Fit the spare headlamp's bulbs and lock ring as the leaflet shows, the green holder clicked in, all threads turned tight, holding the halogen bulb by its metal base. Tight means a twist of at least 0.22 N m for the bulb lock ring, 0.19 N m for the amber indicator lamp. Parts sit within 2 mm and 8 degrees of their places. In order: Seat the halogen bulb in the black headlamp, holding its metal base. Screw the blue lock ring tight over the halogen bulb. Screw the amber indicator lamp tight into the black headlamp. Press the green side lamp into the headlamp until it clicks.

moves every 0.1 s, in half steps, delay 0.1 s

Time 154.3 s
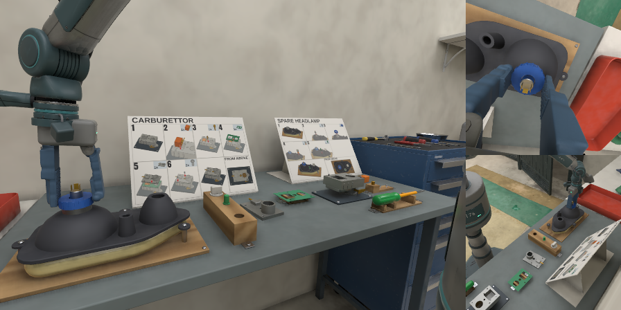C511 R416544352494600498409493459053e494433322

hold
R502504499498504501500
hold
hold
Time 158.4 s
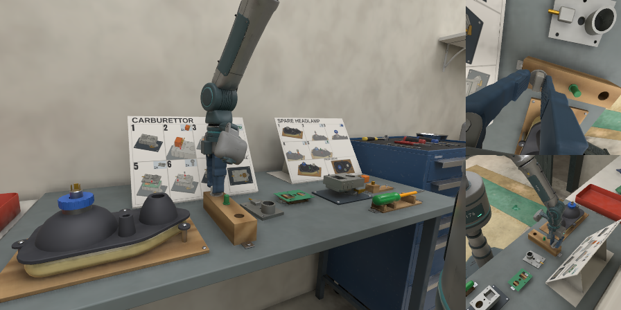C511 R486557408500600498542498409025e524422359

hold
hold
R499502498500500500475
hold
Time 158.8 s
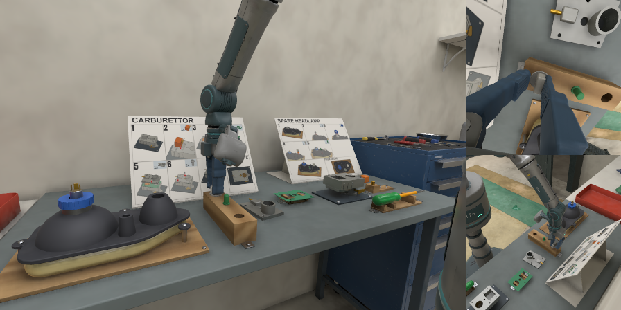C511 R486557408500600498542498409025e524423359

hold
hold
hold
hold
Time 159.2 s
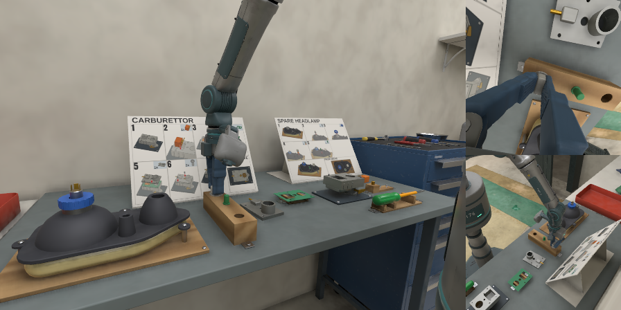C511 R486557408500600498542498409013e524423360

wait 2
R497478499
R497454497
R497428497502498499500
R497414497502490499500
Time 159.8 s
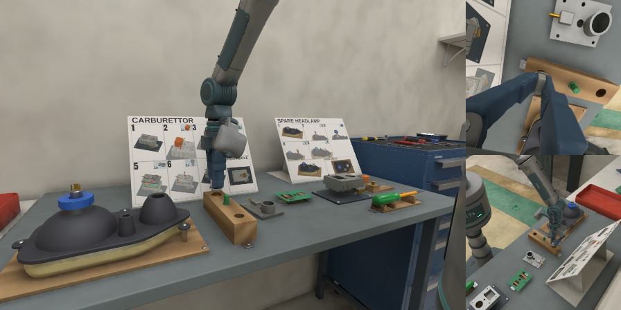C511 R486549408500600499542499409013e526416357

R493412490500474500500
R487424477499458498500
R475440460499442498500
R464454446499432498500
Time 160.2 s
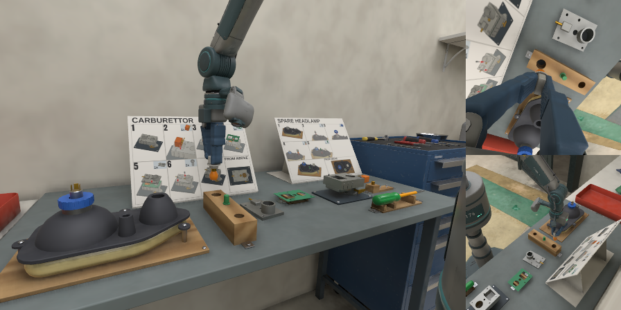C511 R483532404501600499567499426013e528404351

R459468437500430500500
R457478430500430500500
R456488426500430500500
R455492428500430500500
